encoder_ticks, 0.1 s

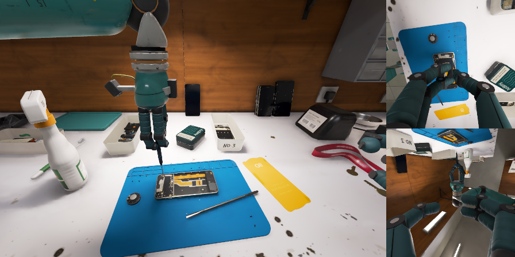R joints -15 49 3 120 -40 44 -5, 338 -223 932, 50 87 0, -87 50 -1, 33, tips 0 -26 130, 12 25 131, -12 24 131. L joints 78 38 -63 96 -105 94 67, 461 69 872, 1 1 -100, 100 -7 1, 0, tips 0 9 145, 12 -7 147, -12 2 144. Torso joints 470. Base. Head -1 29. Camera 199 -1 1047, 88 -1 -48, -1 -100 0
1883,2610,2079,3409,1591,2547,1986,33,0,-26,130,12,25,131,-12,24,131,2940,2481,1331,3141,851,3118,2815,0,0,9,145,12,-7,147,-12,2,144,470,0,0,2048,2041,2372

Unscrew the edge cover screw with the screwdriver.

1883,2610,2079,3409,1591,2547,1986,34,0,-26,130,12,25,131,-12,25,131,2957,2496,1307,3146,872,3098,2500,0,0,-2,140,12,11,137,-12,6,142,470,0,0,2048,2041,2370
